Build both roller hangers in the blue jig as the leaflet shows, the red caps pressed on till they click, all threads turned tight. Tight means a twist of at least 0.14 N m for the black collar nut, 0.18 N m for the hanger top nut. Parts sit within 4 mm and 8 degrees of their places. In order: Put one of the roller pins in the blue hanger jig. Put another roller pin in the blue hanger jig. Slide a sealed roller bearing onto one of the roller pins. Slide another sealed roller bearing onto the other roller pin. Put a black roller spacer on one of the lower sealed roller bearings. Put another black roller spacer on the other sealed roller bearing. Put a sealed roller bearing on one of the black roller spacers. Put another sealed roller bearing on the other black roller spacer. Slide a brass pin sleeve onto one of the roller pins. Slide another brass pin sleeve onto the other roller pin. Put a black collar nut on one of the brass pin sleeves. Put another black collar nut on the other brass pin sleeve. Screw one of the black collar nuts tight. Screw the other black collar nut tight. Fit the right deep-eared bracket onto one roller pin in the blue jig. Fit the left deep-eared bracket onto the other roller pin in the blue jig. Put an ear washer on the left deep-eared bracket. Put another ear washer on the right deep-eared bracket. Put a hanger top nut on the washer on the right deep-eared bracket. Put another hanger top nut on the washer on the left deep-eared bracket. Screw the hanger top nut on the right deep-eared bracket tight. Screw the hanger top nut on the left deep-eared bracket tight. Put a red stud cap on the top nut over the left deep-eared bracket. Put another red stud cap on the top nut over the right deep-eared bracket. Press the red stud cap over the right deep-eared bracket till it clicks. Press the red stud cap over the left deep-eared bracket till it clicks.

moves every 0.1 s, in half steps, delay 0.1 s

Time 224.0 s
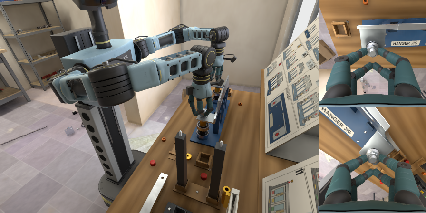C533 R530596386500600500519500402018t518484630i519518631m481506626r481495626e466539343 L564596456500600500443500418018t519517630i519483630m481494627r481505627e525549522

R501498521500648498500t500515495i500478491m500491496r500509496 L518498512500648500500t500486495i500522491m500511495r500489495
R506498520500648500500t500514495i500479491m500492496r500508496 L519498506500648500500i500521491m500510495r500490495e504500493
R510498517500648500500t500513495i500481492m500493497r500507497 L520498503500648498500t500487496i500520492m500509496r500491496e507498487
R513498515500642500500t501512496i500482493m500495498r500505498 L519498498500640498500t500488496i500519492m500508496r500492496e508496485
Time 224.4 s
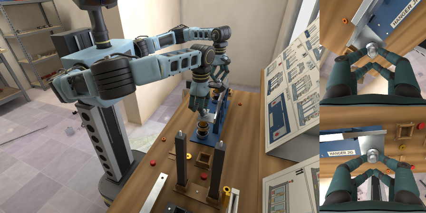C533 R530596389500600500440500420018t518484631i519518631m481507627r481495627e467536345 L568596458500600499401500487018t519517630i519483631m481494627r481506627e525549522

R510498509500602500500t501511496i500484494m500496498r500504498 L513498497500602498500i500518493m500507497
R503498505500558498500t500510497i500485495m500497499r500503499 L507498497500558500500t500489496i500517493m500506497r500494497
Rm500498499r500502499 Li500516494m500505497
Ri500486495 Lt499490497m500505498r500495498
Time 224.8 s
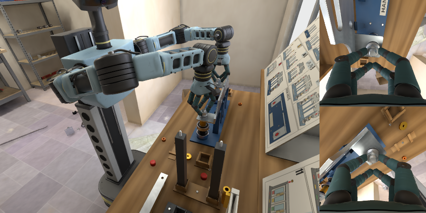C533 R532596391500600500408500462019t518483631i519518631m481507627r481495627e468535348 L570596458500600499408500540019t519517631i519483631m481494627r481506627e526549520

Rt500509497i500487495m500499499r500501499 Li500515495m500504498
Ri500488496m500499500r500501500
Rt500508497m500499500r500499500 Lr500496498
R496498499500496502500t500504499i500494498m500499500r500500501 L496498499500496498500t500495498i500508497m500502499r500498499
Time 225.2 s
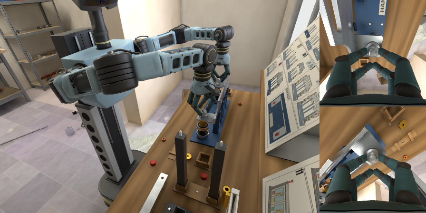C533 R532596391500600500407500463019t518483631i519518631m481508628r481494627e468535348 L570596458500600499409500541019t518517631i519482631m481494627r481506628e526549520

R497498497500488502500t500501500i500499500m500500499r500501500 L496498501502488499500t501500500i500500499m500501500r500500499
R493498494500458502500t500498500i500502500m500502500r500499500 L491498502502458499500t500502500i500498500m500498500r500502500
R486498491500414500500t500496500i500504500m500504500r500496500e494504488 L483498502500414498500t500504500i500496500m500496500r500504500
R483498484500376500500t500495499i500505499m500508501r500490501 L478498499500378500500t500505500i500496500m500495500r500504500
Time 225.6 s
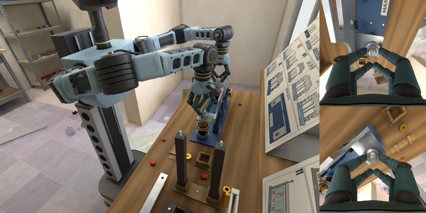C533 R532596390499600500413499452023t518481631i519520631m481509628r481493628e468535348 L570596458500600500404500529023t519519631i519480631m481492628r481508628e526549520

R482498479500356500500t500496500i500505500m500510502r500488502 L474498496498358500500
R485498478500346500500t500498500i500501500m500509503r500489503 L475498492498350500500i500499500
R491500475500344500500m500507502 L476500488500346500500t500499500m500493502r500507502
R496500474500342500500r500495501 L479500483500344500500t500499500m500492502r500509502e504494493
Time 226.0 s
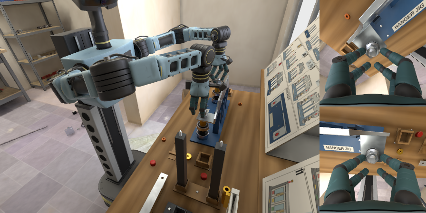C533 R530596388500600499463499407031t518477631i519524631m481518629r481482630e467537345 L567596458501600500407501463030t519524631i519477631m481488628r481511628e525549522

R502500474500344500500m500503501 L482498479500344500500m500492502r500509502e504490491
R507500477502344500500 L487498476499344498500m500494502r500507502e508488483
R513498480500342500500 L491498475500344498500
R512498484500368500500 L496498481500370498500m500497501
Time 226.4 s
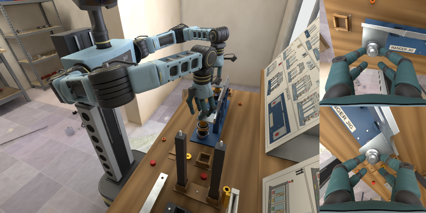C533 R530596384500600500557500418030t518477631i519523631m481522631r481478631e466540342 L564596454501600500479500402029t519523631i519477631m481480630r481521630e526548521

R507498489500416500500 L497498487500416500500
hold
hold
R498500500500496500500
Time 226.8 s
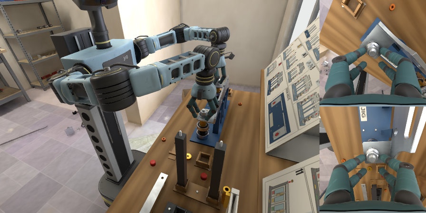C533 R532596382500600500588500452030t518477631i519523631m481522631r481478631e466542342 L564596452500600501524501403029t519523631i519477631m481478631r481522631e526548519

hold
hold
R496500499500508500500t500505500i500495500m500495500r500504500 L498498500498510500500t500495500i500504500m500505500r500496500
R494500501500518500500 L498498501498518500500
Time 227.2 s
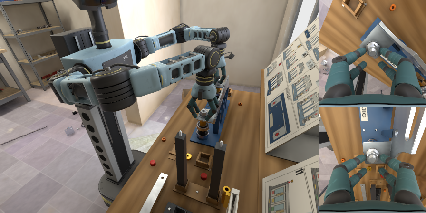C533 R532596382500600500589500454030t518477631i519523631m481522631r481478631e467542342 L564596452500600501526500403029t519523631i519477631m481478631r481522631e526548519

R494500501500524498500t500505500m500495500 L498498501498524500500t500495500i500505500m500505500r500495500
R493498503500534498500t501500500i500495500m500496500r500504500 L497498503500532500500t500499500i500505500m500504500r500496500
R490498506500566500500t500501499i500499499m500498499r500501500e498490501 L498500510500566500500t500491497i500514495m500513495r500487495
R485500511500604500500t500510496i500486495m500486495r500512496e497482503 L498500516500602500500t500482492i500527487m500525487r500475487
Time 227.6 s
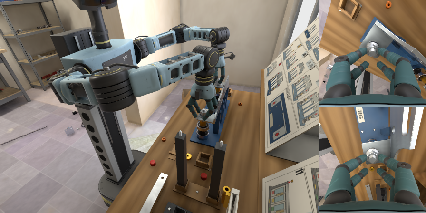C533 R531596382500600500581500441022t519480631i519519631m481517631r481482631e466542342 L564596453500600500511500401021t519518631i519481631m481484631r481517631e526548519

R486500517500632500500t500519492i500475488m500475488r500523489 L504500519500632500500t500479490i500531483m500528484r500473484
R487498522500644500500t500523490i500468483m500471483r500529484 L506498520500644498500t500482492i500527486m500516491r500484491
R491498522500650500500t500521491i500470484m500481489r500519489 L512498519500648498500t500485493i500525488m500512494r500489494
R497498524500652498500t500520492i500471485m500485491r500516491 L515498516500650498500t500486494i500524489m500510495r500490495e500498500
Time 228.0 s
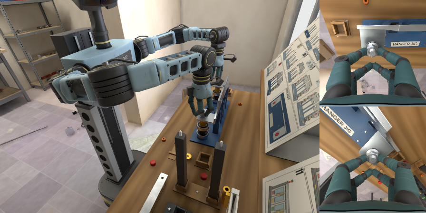C533 R530596385500600500532500405018t518483630i519517630m481504626r481493626e466539343 L564596455500600500453500412018t519516630i519482631m481495626r481505626e525549521

R501498523500652498500t500518493i500473487m500487493r500514493 L518498512500650500500i500523489
R508498520500652498500t500517494i500474488m500488494r500513494 L519498508502650500500m500510495r500491496
R512498517500652500500t500516494i500475489m500489495r500512495 L520498503500652500500
R513498515500644500500t501515494i500477490m500490495r500510495 L521498499500644498500
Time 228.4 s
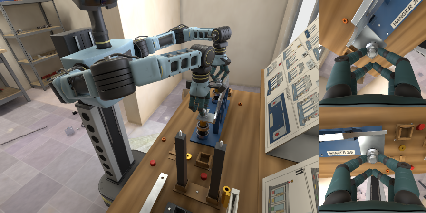C533 R530596389500600500450500413018t518483630i519517630m481504626r481493627e467537345 L567596458500600499403500476018t519517630i519482631m481495626r481506626e525549522

R510498509500606500500t501513495i500479491m500492496r500508496e508488520 L513498497500604498500
R503498505500560498500t500512496i500480492m500494497r500507497 L507498497500558498500
R500498500t500511496i500482493m500495497r500505497 Lt499487495i500522490m500509495
Rm500496498r500504498
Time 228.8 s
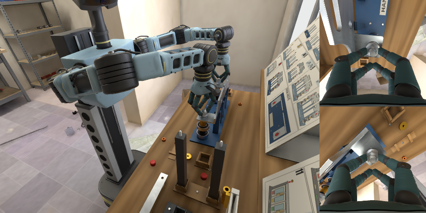C533 R532596391500600500407500462018t518483631i519518631m481505627r481493627e468535349 L570596458500600500409500541018t519517630i519483631m481495626r481506626e526550520

Rt500510497i500484494m500496498
Rr500504498
R496498499500496500500t500505498i500492497m500498499r500502499 L496498499500496500500t500493498i500511496m500505498r500495498
R494498499500486500500t500501500i500499500m500499500r500501500 L494496499502488500500t501500500i500501500m500501500r500501500
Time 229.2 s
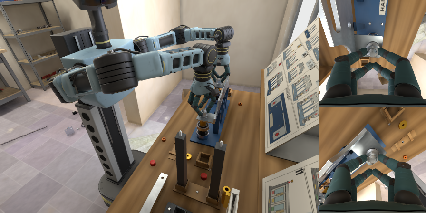C533 R532596391500600500407500464019t518483631i519518631m481505627r481492627e468534348 L570596458500600500409501542018t518517630i519482631m481495626r481506626e526550520

R491498496500462500500t500498500i500502500m500502500r500498500 L490496500502458500500t500502500i500498500m500498500r500502500
R487498493500424500500t500496500i500504500m500504500r500496500 L483496502500416500500t500504500i500496500m500496500r500504500
R484498488500394500500t500496500i500504500m500505500r500496500 L477498501500378500500e494492509
R483498484500376500500m500505501r500495501 L474498498500356500500
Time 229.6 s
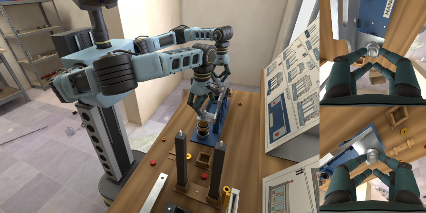C533 R531596390500600500419500441025t518479631i519521631m481508627r481490628e468535347 L569596458500600500401500515025t518521630i519479631m481492627r481509627e526550520

R486500480500368500500t500499500i500501500m500510502r500492502 L475498492500348500500i500499500
R488500479500366500500m500510503r500492503 L476498488500346500500
R493500478500364500500m500509502r500493502e495512487 L479500483500344500500m500493502r500506502
R497498477500364500500m500506502r500495502 L482498481500344500500m500490503r500509503
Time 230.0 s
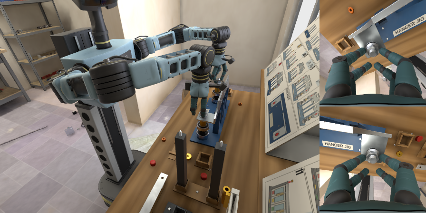C533 R530596387500600500480500402029t518478631i519523631m481517630r481482630e467538344 L565596457500600500423500436028t519521630i519478631m481490627r481511627e525549522

R501498478500364500500m500504501r500496501 L487498478500344500500t500501500m500490503r500510503
R505500481500366500500 L491498475500344498500m500493502e508492483
R510500482500366500500 L495500478500370498500
R512500484500366500500 L497498485500416500500t500501501i500499500m500497501r500503501
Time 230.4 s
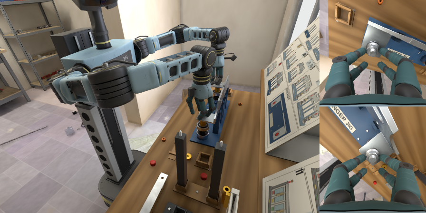C533 R530596384500600500553500415029t518478631i519523631m481522631r481478631e466540342 L564596453500600500499500400028t519522630i519478631m481480630r481520630e526548520

R511500488500388500500m500501500
R506498493500428500500
R501498496500464500500
hold
